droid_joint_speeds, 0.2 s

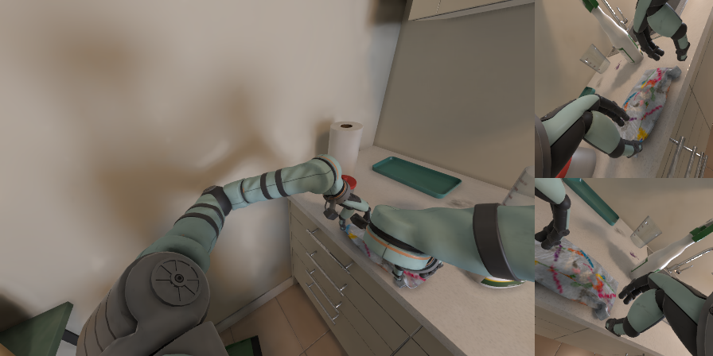R joints 129 19 -107 99 -121 93 -74, 454 47 973, 0 0 -100, 87 -49 0, 37, tips 13 14 104, 18 64 105, 4 64 105. L joints 50 61 -29 117 93 -88 44, 498 190 969, 0 0 -100, -80 61 0, 36, tips 13 -15 105, 18 -64 105, 4 -63 105. Torso joints 228. Base. Head 48 28. Camera 131 71 1372, 51 66 -55, 74 -67 -11

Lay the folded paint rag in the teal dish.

[0.12, 0.18, 0.04, 0.40, 0.04, 0.13, 0.24, 0.54, 0.000, 0.000, 0.000, 0.000, 0.000, 0.000, 0.000, 0.000, 0.000, 0.15, -0.21, -0.06, -0.23, 0.32, 0.02, -0.72, 0.55, 0.000, 0.000, 0.000, 0.000, 0.000, 0.000, 0.000, 0.000, 0.000, 0.000, 0.000, 0.000, 0.00, 0.00, 0.00]
